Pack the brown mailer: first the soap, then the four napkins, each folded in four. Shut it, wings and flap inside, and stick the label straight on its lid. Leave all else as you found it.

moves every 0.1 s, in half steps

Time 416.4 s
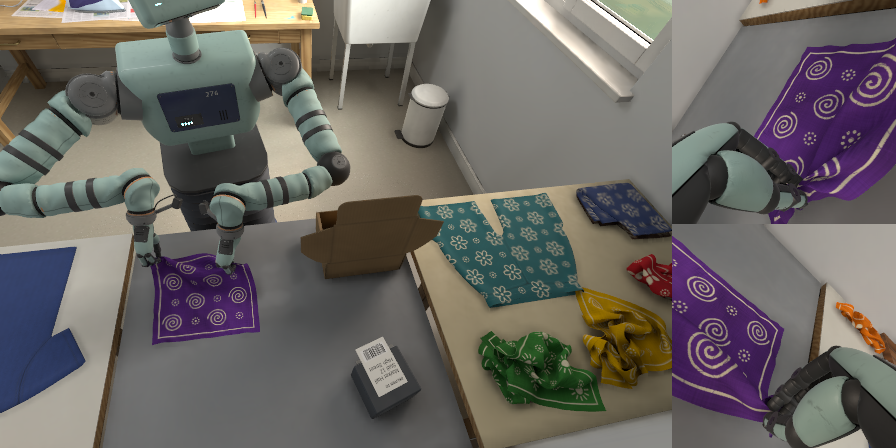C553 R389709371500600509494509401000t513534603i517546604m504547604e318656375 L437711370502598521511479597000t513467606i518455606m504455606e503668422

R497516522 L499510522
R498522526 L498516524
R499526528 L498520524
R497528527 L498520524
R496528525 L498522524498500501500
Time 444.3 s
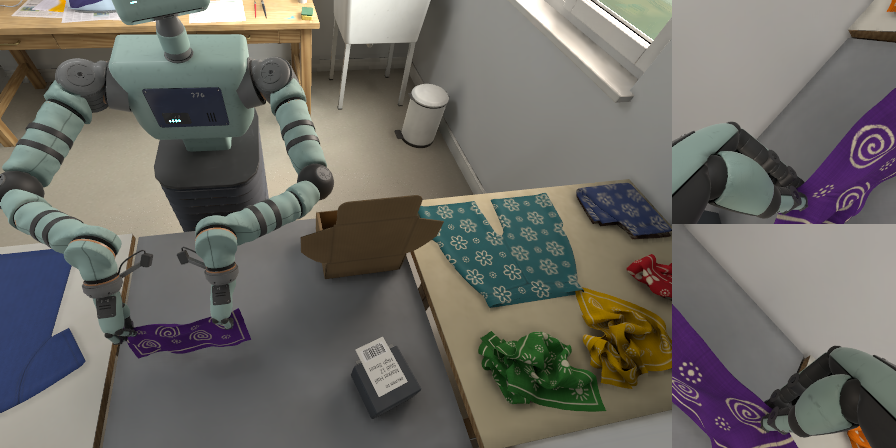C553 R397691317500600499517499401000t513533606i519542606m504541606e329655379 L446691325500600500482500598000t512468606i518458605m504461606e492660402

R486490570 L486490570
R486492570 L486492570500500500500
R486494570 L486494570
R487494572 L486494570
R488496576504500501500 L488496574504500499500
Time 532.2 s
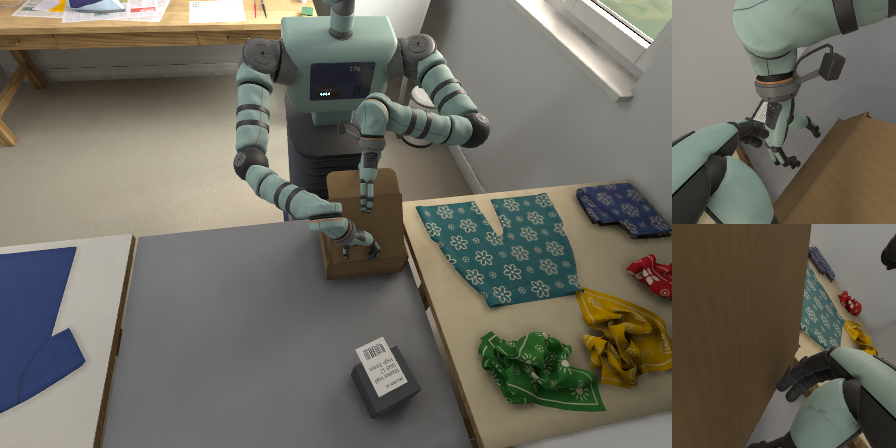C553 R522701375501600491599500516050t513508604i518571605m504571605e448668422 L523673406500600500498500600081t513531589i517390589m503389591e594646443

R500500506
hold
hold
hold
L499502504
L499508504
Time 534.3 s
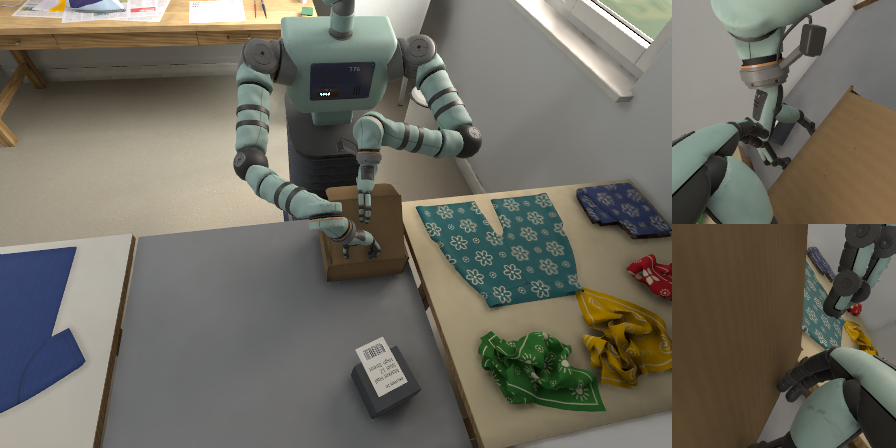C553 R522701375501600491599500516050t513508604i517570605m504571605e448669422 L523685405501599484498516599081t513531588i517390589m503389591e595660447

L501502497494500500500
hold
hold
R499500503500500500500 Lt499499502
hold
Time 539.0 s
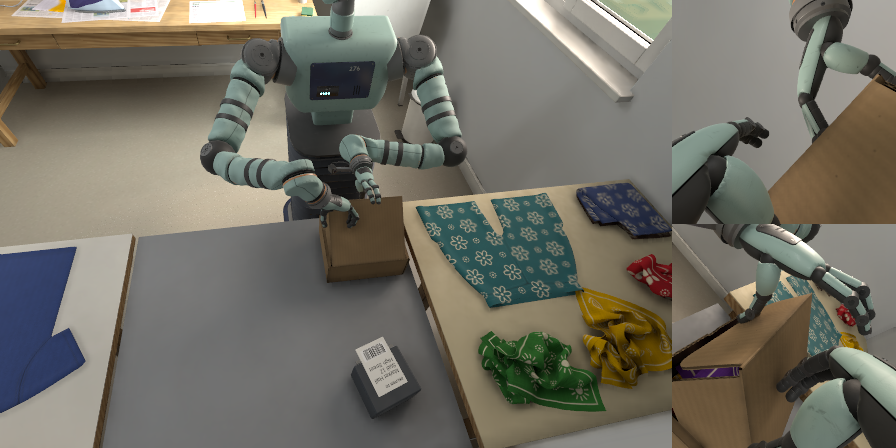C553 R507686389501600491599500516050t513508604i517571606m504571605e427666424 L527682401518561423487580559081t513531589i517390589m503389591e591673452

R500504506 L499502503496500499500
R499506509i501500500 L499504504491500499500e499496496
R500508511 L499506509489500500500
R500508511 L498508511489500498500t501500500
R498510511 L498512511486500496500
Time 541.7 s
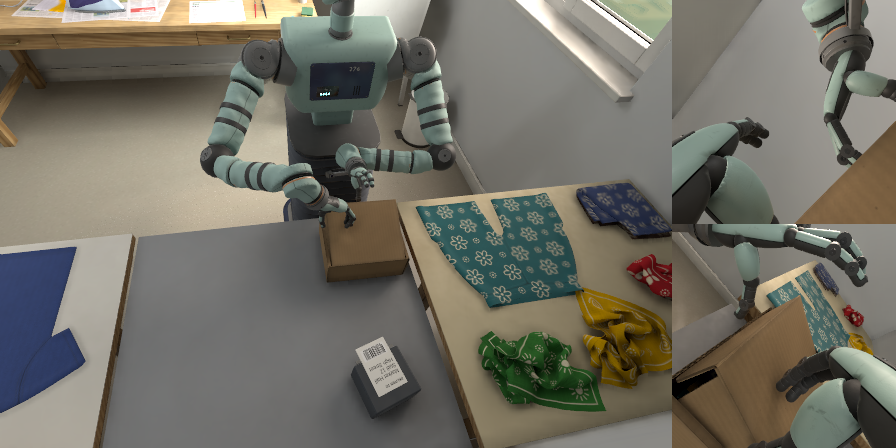C553 R506694395502600492599500516050t513508604i518571606m504571605e424673428 L525687412521535409492594534081t513531589i517390589m503389591e589687461

R500506506 L508482518518506502500t500501500
R500508506i500499500 L513484514523506505500
R500510506 L515486512523508505500t500500499
R500512506 L518488509523508505500e529480498
R500512506 L519488506525508504500e532476500
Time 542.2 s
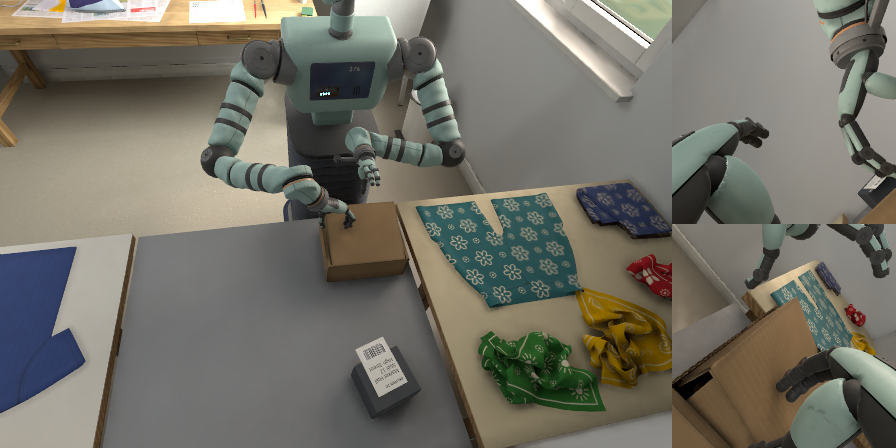C553 R506697396502600492599500516050t513508604i518570605m504571605e424675430 L529684416514553416492585553081t513531589i517390589m503389591e595684462

R500512506i500500499 L520488503524508502500e533478503
R500510506 L522490503522508503500e535476505
R500512506 L525492504520508503500e537472504
R499510504i500500501 L527492503520508502500
R499508504 L522492503517506500500
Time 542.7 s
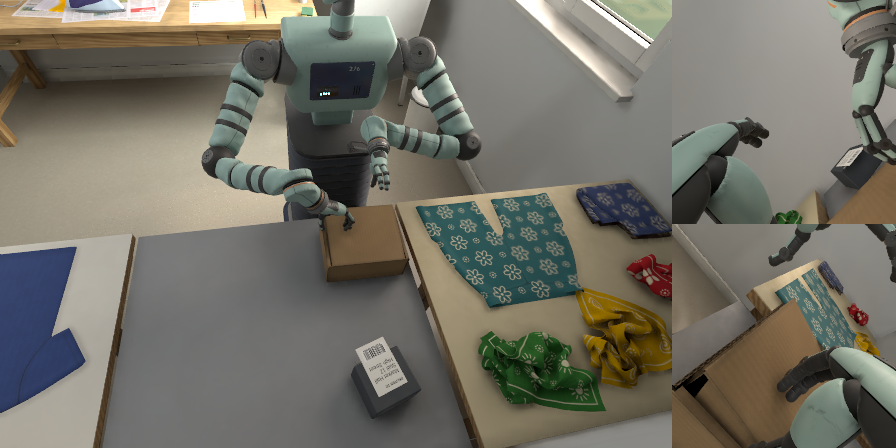C553 R506701397502600492599500516050t513508604i518570605m504571605e424677431 L535683417505571430495570571081t513531588i517390589m503389591e605677463

R499504504 L516492503513504500500
L508496504506502500500
Ri501501500
L501496502
hold
R501500502i501501500
R499502503
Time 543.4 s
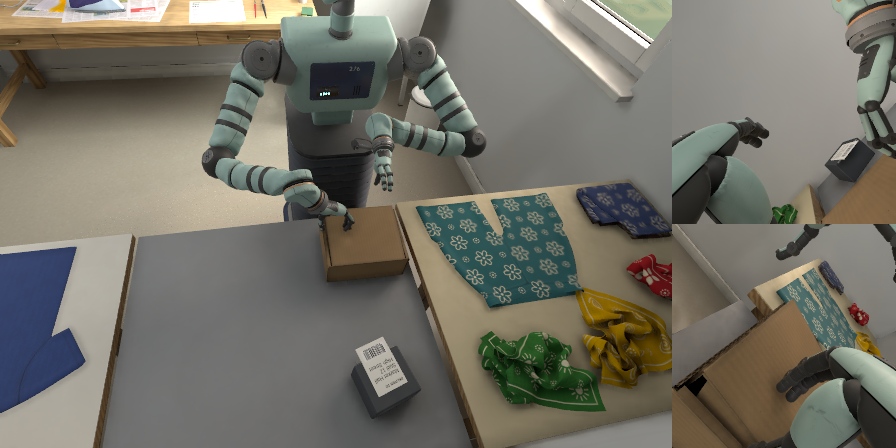C553 R506701397502600492599500516050t513508604i517570605m504571605e424677432 L537682417504574433496567574081t513531588i517390589m503389591e608674464

R499504503
R499508504i501501500
R499510504
R499510504
R501510504
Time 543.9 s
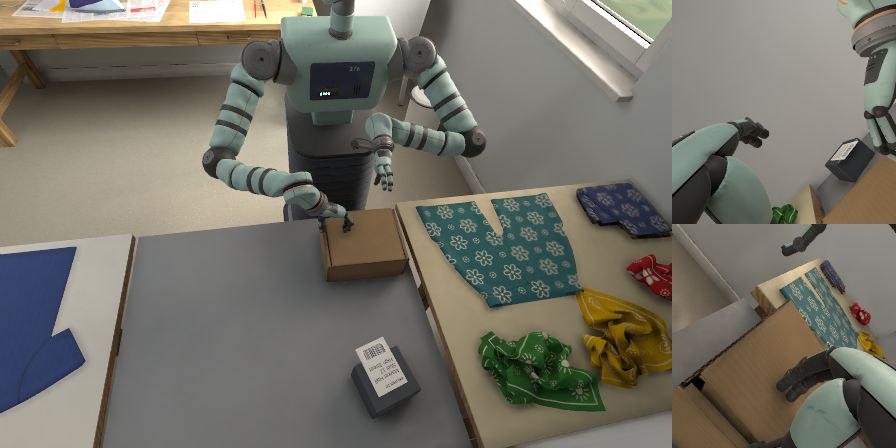C553 R505704397502600492599500516050t513508604i518571605m504571605e423679433 L537682417504574433496567574081t513531588i517390589m503389591e608674464

R501508502
R499506503
hold
R501500502
hold
hold
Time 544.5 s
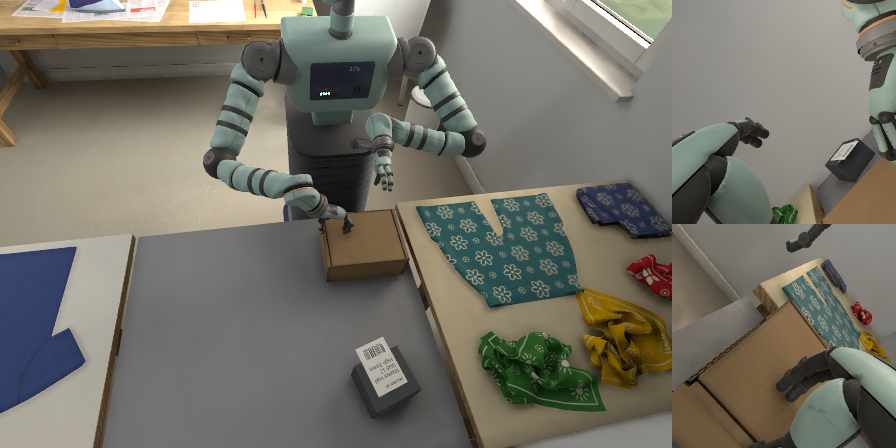C553 R506705397502600492599500516050t513508604i518571605m504571605e424680433 L537682417504574433496567574081t513531588i517390589m503389591e608674464

R496474501i500501500
R494450500500502500500
R487446498501508491500i499500500
R482454498501514485500 L499498503
R476462493501518478500
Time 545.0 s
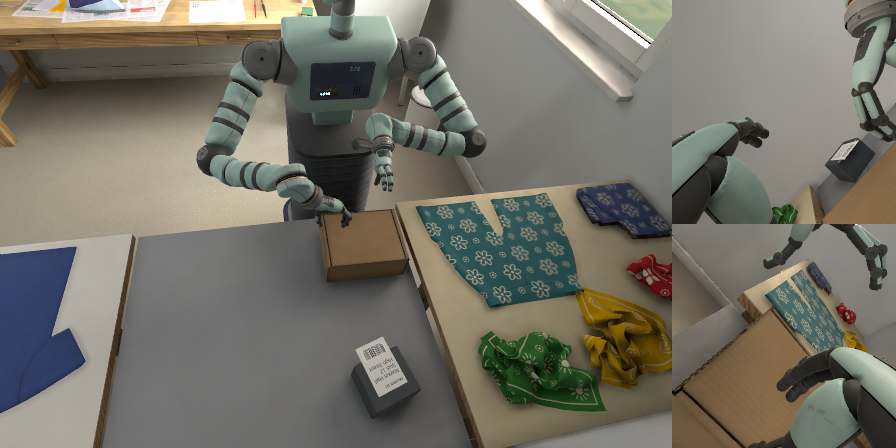C553 R504697397505600492599496512051t513508604i518571605m504571605e419676432 L537682417504574433496567574081t513531588i517390589m503389591e608674464

R473470488503522473500i500499500e471524533
R472478486503524471500e475532538
R471484485503524471500e477532538
R473486482503524473500e482530538
R474490481503524473500
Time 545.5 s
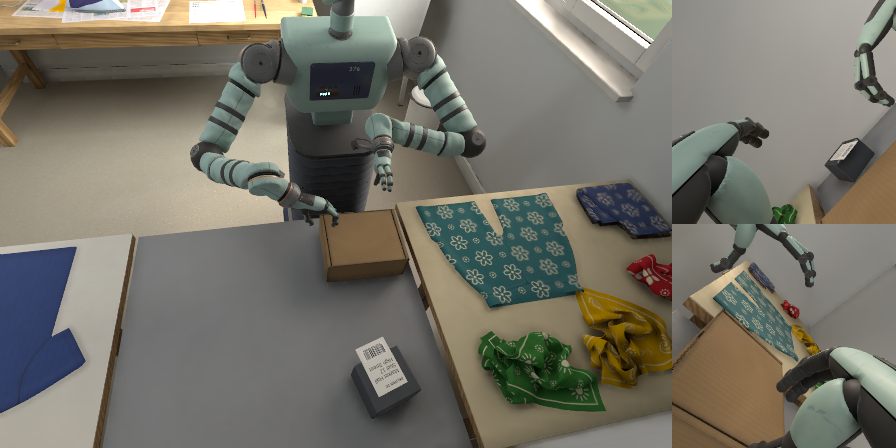C553 R496690392530595491594469488050t513508604i518571605m504571605e412683442 L537683417504574433496567574081t513531588i517390589m503389591e608675464

R478492485501524472500
R480496486499524473500
R483498487493524475500
R483502489490524476500
R485502488487524475500
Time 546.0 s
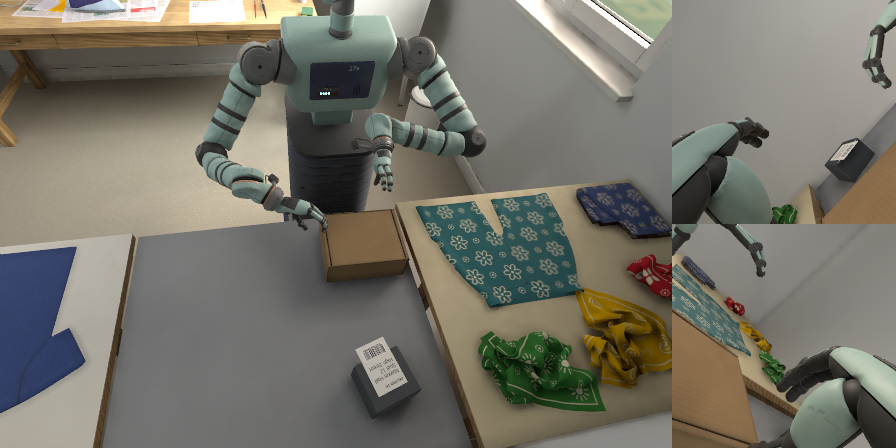C553 R491689387550584479579446470050t513508604i518570605m504571605e411693455 L537683417504574433496567574081t513531588i517390589m503389591e608674464

R488504489485524476500
R488506489486526477500
R490508489486526477500
R492510490485524476500
R494512489486524477500e554538551
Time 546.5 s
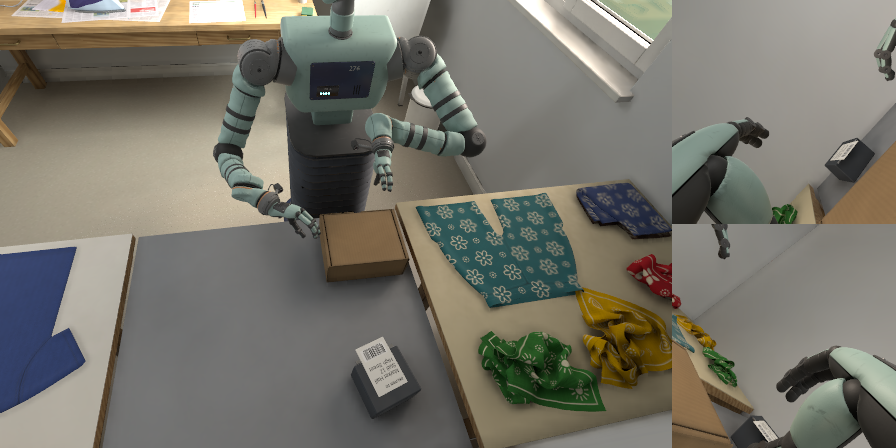C553 R488691383560567456555426462050t513508604i518570605m504571605e419705470 L537683417504574433496567574081t513531588i517390589m503389591e608674464

R495510491489520481500e548530540
R496508495491514486500
R499504498
R501500502499502498500
hold
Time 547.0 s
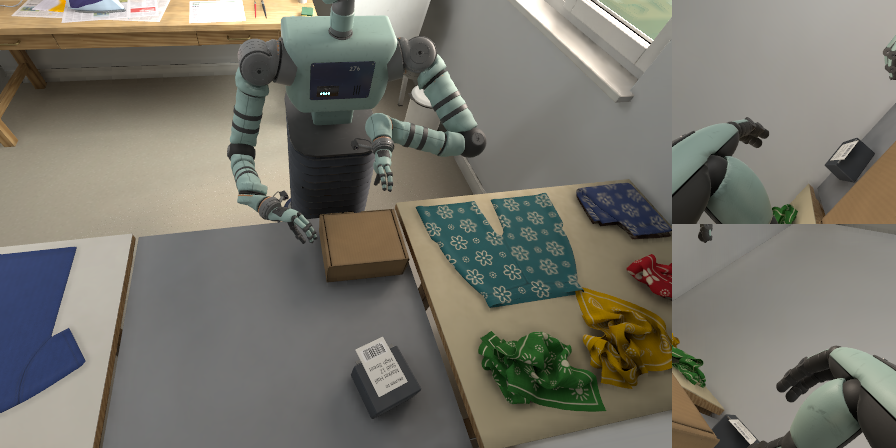C553 R488693381561558446543418462050t513508604i518570605m504571605e427710477 L537683417504574433496567574081t513531588i517390589m503389591e608674464

R501496502
hold
hold
B503498502
B512491506
B524482512
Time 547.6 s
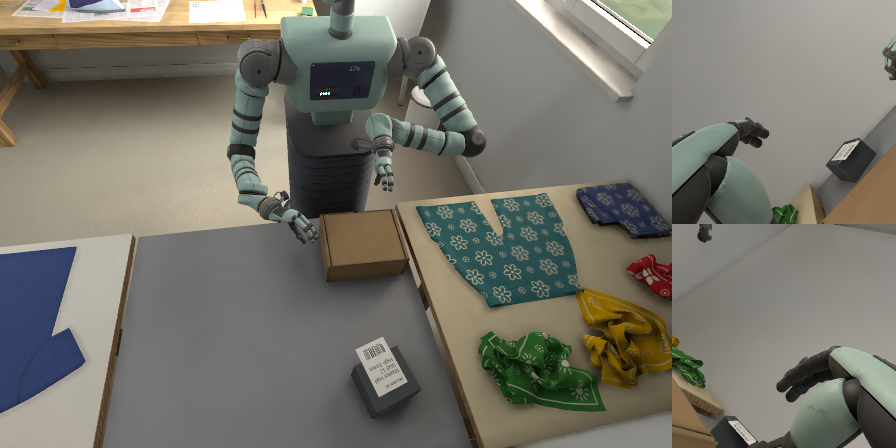C553 R488693380561557446543418462050t513508604i518570605m504571605e426710474 L537682417504574433495567574081t513531588i517390589m503389591e608674463

B535474517
B542470520
B544468522
B541469521
B535474517
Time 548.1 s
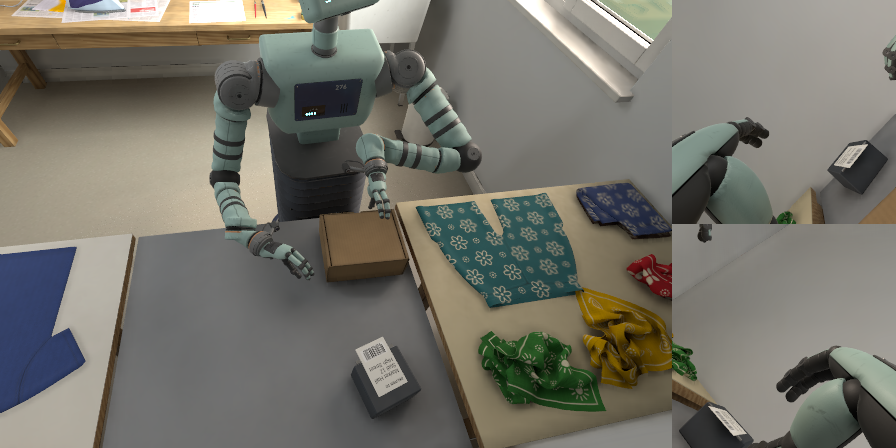C553 R487694352566558451546418465050t513508604i518570605m504571605e418710444 L532683392510575434490567574081t513531588i517390589m503389591e600674446

B525482512
B512491507
hold
hold
hold
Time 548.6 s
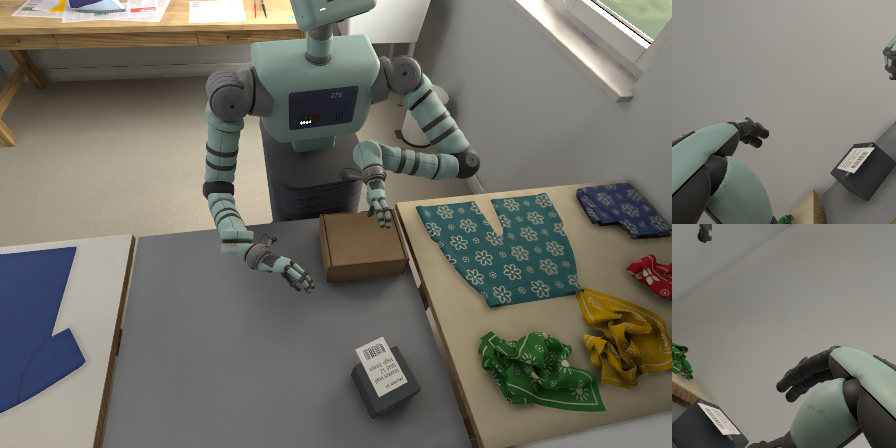C553 R487693346567557453547418467050t513508604i518570605m504571605e416710435 L532682388511574434488567573081t513531588i517390589m503389591e598675442

hold
hold
hold
hold
hold
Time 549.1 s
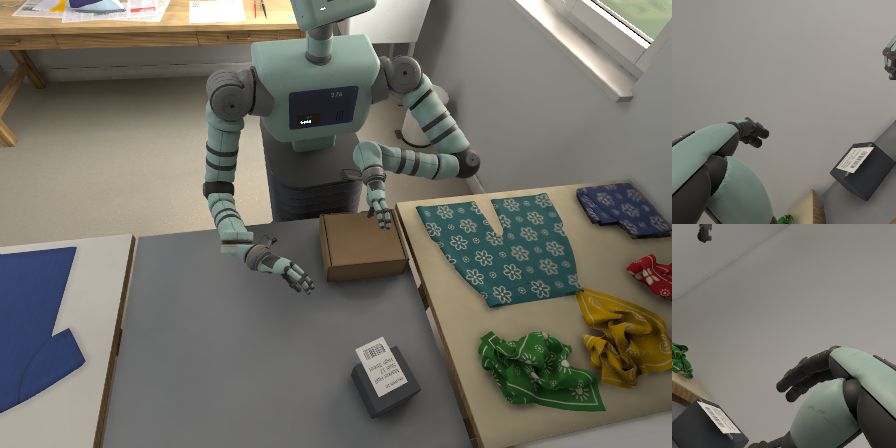C553 R487693345567558453547418466050t513508604i518570605m504571605e416710435 L532683387511574434488567573081t513531588i517390589m503389591e598674441

R511502496497500499500t500504500i500496500m500496500
R524510483497502497500t500510500i500495500m500495500
R534518471496502495500t500505500i500495500m500495500
R545522465496502495500t500504500i500495500m500495500
R549524464496504495500t500504500i500495500m500495500e538496470
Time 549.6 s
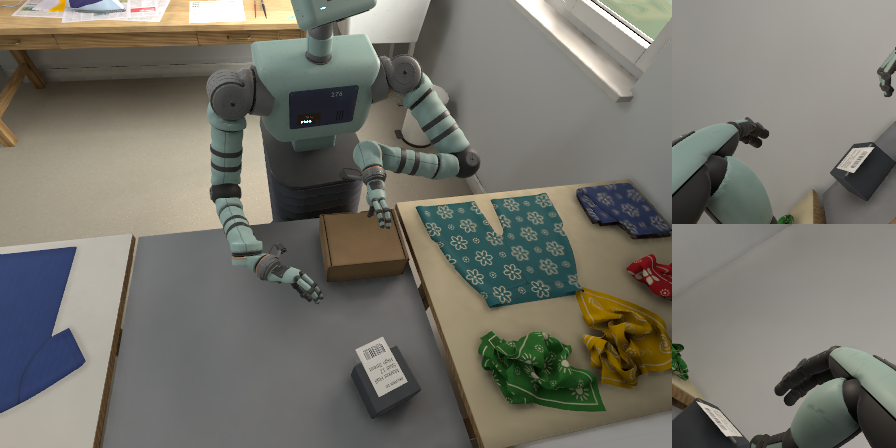C553 R495697340568554451544416468038t513514605i518565605m504565605e423710431 L532683387511574434488567573081t513531588i517390589m503389591e598674441

R549522466494504494500m500495500e528492465
R547524465494504494500m500498500e532490463
R546526463495504493500t501512497i500491498m500495498e548490468
R549524464495504493500t500502500i500498500m500498500e570490476
R549524466494504496500t500499500i500501500m499500500
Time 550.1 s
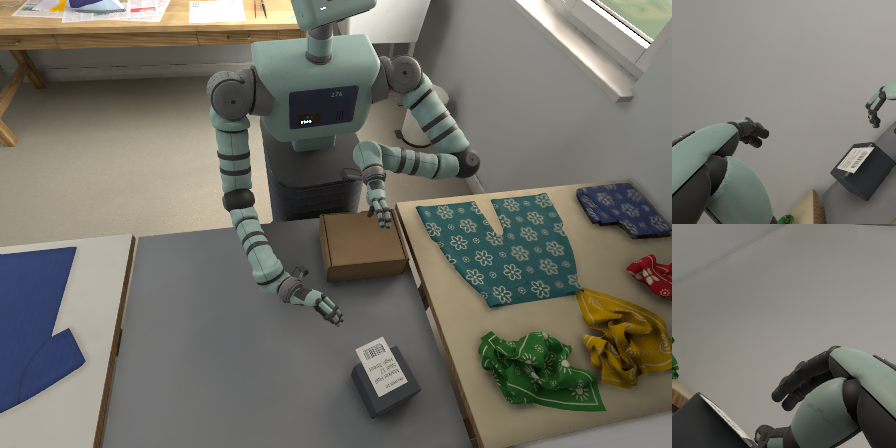C553 R508704329570547446537412471022t513523603i518557604m504559604e436708423 L532683387511574434488567573081t513531588i517390589m503389591e598674441

R549526466494506496500i500504501m500502501
R548524468494508496500e574476476
R540518475497508497500e551478476
R528512482499508498500e531482481
R512504492500506500500
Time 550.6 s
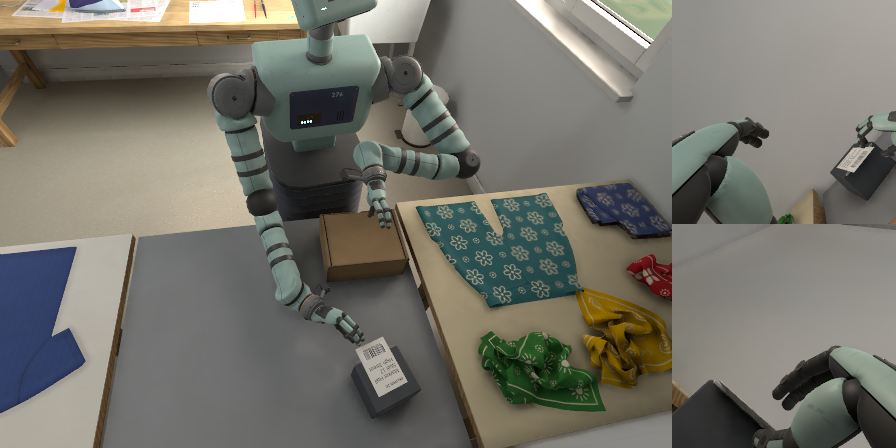C553 R520711321568542440531409472030t513518604i518561605m504561605e453702417 L532683387511574434488567573081t513531588i517390589m503389591e598675441

R502498499
hold
hold
R505496496t500503500i500497500m500497500
R513496489t500504500m500498500
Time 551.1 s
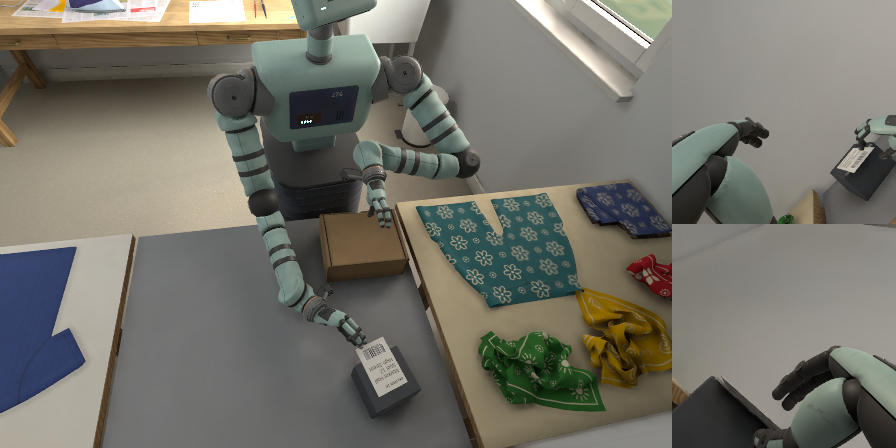C553 R522711320568542440531409472027t513519604i518559605m504559605e454702417 L532683387511574434488567573081t513531588i517390589m503389591e598675441

R516496486t501515497i500490498m500495499e508482474
R514494487t500501500i500499500m500499500e505482473
R512494487t501510498i500493498m500495499e510480475
R513496489t499495501i500503501m500500501e511480477
R509496495e507486485
